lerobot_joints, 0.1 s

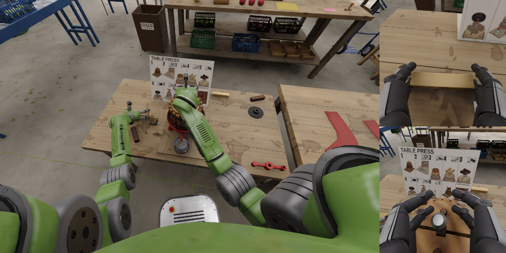R joints -26 -24 80 61 -7 -78 142, 635 -47 271, 84 -8 -53, -9 -100 1, 36, tips 18 -26 147, 18 26 147, -18 26 147, -18 -27 147. L joints 13 7 32 48 40 -50 67, 717 271 31, 75 -13 -65, -18 -98 0, 111, tips 18 65 149, 18 -62 149, -18 -69 147, -18 68 148. Torso joints 652. Base. Camera 102 -7 765, 53 -6 -84, -11 -99 0
{"right_j1.pos": -26.4, "right_j2.pos": -24.0, "right_j3.pos": 80.3, "right_j4.pos": 60.5, "right_j5.pos": -7.0, "right_j6.pos": -77.8, "right_j7.pos": 142.4, "right_grip.pos": 28, "right_thumb_x.pos": 18.4, "right_thumb_y.pos": -25.8, "right_thumb_z.pos": 146.6, "right_index_x.pos": 18.4, "right_index_y.pos": 25.7, "right_index_z.pos": 146.8, "right_middle_x.pos": -18.4, "right_middle_y.pos": 26.1, "right_middle_z.pos": 146.7, "right_ring_x.pos": -18.4, "right_ring_y.pos": -26.8, "right_ring_z.pos": 146.5, "left_j1.pos": 13.5, "left_j2.pos": 7.2, "left_j3.pos": 32.3, "left_j4.pos": 47.9, "left_j5.pos": 39.7, "left_j6.pos": -50.2, "left_j7.pos": 67.5, "left_grip.pos": 88, "left_thumb_x.pos": 18.4, "left_thumb_y.pos": 64.9, "left_thumb_z.pos": 148.8, "left_index_x.pos": 18.4, "left_index_y.pos": -61.7, "left_index_z.pos": 149.5, "left_middle_x.pos": -18.4, "left_middle_y.pos": -68.7, "left_middle_z.pos": 147.5, "left_ring_x.pos": -18.4, "left_ring_y.pos": 68.3, "left_ring_z.pos": 147.6, "t1.pos": 651.7, "forward.pos": 0.0, "left.pos": 0.0, "turn_left.pos": 0.0}

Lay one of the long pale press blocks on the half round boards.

{"right_j1.pos": -24.9, "right_j2.pos": -21.4, "right_j3.pos": 84.3, "right_j4.pos": 59.7, "right_j5.pos": -2.7, "right_j6.pos": -83.6, "right_j7.pos": 140.3, "right_grip.pos": 28, "right_thumb_x.pos": 18.4, "right_thumb_y.pos": -25.3, "right_thumb_z.pos": 146.5, "right_index_x.pos": 18.4, "right_index_y.pos": 25.3, "right_index_z.pos": 146.8, "right_middle_x.pos": -18.4, "right_middle_y.pos": 26.0, "right_middle_z.pos": 146.3, "right_ring_x.pos": -18.4, "right_ring_y.pos": -26.3, "right_ring_z.pos": 146.8, "left_j1.pos": 13.4, "left_j2.pos": 7.1, "left_j3.pos": 32.3, "left_j4.pos": 48.0, "left_j5.pos": 39.6, "left_j6.pos": -50.2, "left_j7.pos": 67.6, "left_grip.pos": 84, "left_thumb_x.pos": 18.4, "left_thumb_y.pos": 62.9, "left_thumb_z.pos": 148.5, "left_index_x.pos": 18.4, "left_index_y.pos": -59.6, "left_index_z.pos": 149.1, "left_middle_x.pos": -18.4, "left_middle_y.pos": -60.0, "left_middle_z.pos": 149.1, "left_ring_x.pos": -18.4, "left_ring_y.pos": 59.7, "left_ring_z.pos": 149.3, "t1.pos": 651.6, "forward.pos": 0.0, "left.pos": -0.1, "turn_left.pos": 0.0}
